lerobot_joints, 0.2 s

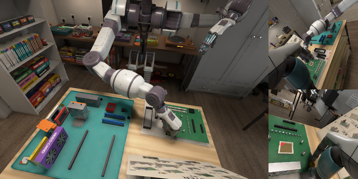R joints 88 10 -79 79 57 -52 13, 750 250 43, 2 5 -100, 55 83 5, 9, tips 20 37 153, 24 77 155, 9 56 79. L joints 121 119 -70 139 119 -74 -17, 331 429 386, 0 0 -100, -77 64 0, 119, tips 21 12 152, 34 -127 155, 9 -129 155. Torso joints 477. Base. Camera 1156 66 694, -74 -7 -67, -15 99 7
{"right_j1.pos": 88.0, "right_j2.pos": 10.1, "right_j3.pos": -78.9, "right_j4.pos": 79.4, "right_j5.pos": 56.8, "right_j6.pos": -52.1, "right_j7.pos": 12.8, "right_grip.pos": 8, "right_thumb_x.pos": 19.6, "right_thumb_y.pos": 36.7, "right_thumb_z.pos": 152.7, "right_index_x.pos": 24.4, "right_index_y.pos": 76.9, "right_index_z.pos": 155.0, "right_middle_x.pos": 8.6, "right_middle_y.pos": 55.8, "right_middle_z.pos": 79.0, "left_j1.pos": 120.8, "left_j2.pos": 118.6, "left_j3.pos": -70.5, "left_j4.pos": 138.8, "left_j5.pos": 118.7, "left_j6.pos": -74.0, "left_j7.pos": -16.8, "left_grip.pos": 100, "left_thumb_x.pos": 21.0, "left_thumb_y.pos": 12.1, "left_thumb_z.pos": 152.3, "left_index_x.pos": 33.8, "left_index_y.pos": -126.7, "left_index_z.pos": 154.7, "left_middle_x.pos": 8.6, "left_middle_y.pos": -128.5, "left_middle_z.pos": 154.6, "t1.pos": 477.2, "forward.pos": 0.0, "left.pos": 0.0, "turn_left.pos": 0.0}

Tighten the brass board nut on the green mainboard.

{"right_j1.pos": 88.0, "right_j2.pos": 10.1, "right_j3.pos": -78.9, "right_j4.pos": 79.4, "right_j5.pos": 56.8, "right_j6.pos": -52.1, "right_j7.pos": 12.8, "right_grip.pos": 13, "right_thumb_x.pos": 20.8, "right_thumb_y.pos": 32.6, "right_thumb_z.pos": 152.6, "right_index_x.pos": 23.3, "right_index_y.pos": 82.7, "right_index_z.pos": 154.0, "right_middle_x.pos": 8.6, "right_middle_y.pos": 53.7, "right_middle_z.pos": 86.2, "left_j1.pos": 120.8, "left_j2.pos": 118.5, "left_j3.pos": -70.5, "left_j4.pos": 138.8, "left_j5.pos": 118.7, "left_j6.pos": -74.0, "left_j7.pos": -16.8, "left_grip.pos": 100, "left_thumb_x.pos": 22.0, "left_thumb_y.pos": 12.5, "left_thumb_z.pos": 152.8, "left_index_x.pos": 33.9, "left_index_y.pos": -128.3, "left_index_z.pos": 154.8, "left_middle_x.pos": 8.6, "left_middle_y.pos": -129.1, "left_middle_z.pos": 154.6, "t1.pos": 477.3, "forward.pos": 0.2, "left.pos": 0.1, "turn_left.pos": 0.0}
